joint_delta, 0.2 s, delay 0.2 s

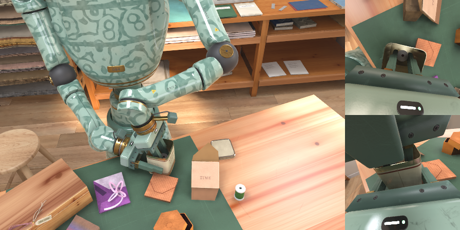R joints 15 -6 -32 64 -97 42 -111, 432 141 39, 35 92 -18, 93 -36 -1, 76. L joints 56 23 -83 93 83 -122 2, 432 141 50, 12 31 -94, 94 -35 1, 26. Torso joints 378. Camera 1002 176 727, -75 0 -67, 6 100 -6

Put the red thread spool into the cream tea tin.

R500499502496506503488490 L499500500498498502498513
